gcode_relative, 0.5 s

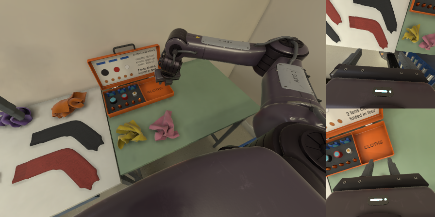R 571 -260 180, 48 -13 -87, -26 -97 0, 41. L 428 280 376, 0 0 -100, 2 -100 0, 110. Base. Head -26 54. Camera 122 -32 640, 52 -25 -82, -43 -90 0

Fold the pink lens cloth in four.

T1 G91 G1 X-0.4 Y-0.7 Z0.2
T2 G91 G1 X-0.2 Y-0.8 Z0.3
M100 (base) 0.0 0.0 -11.1
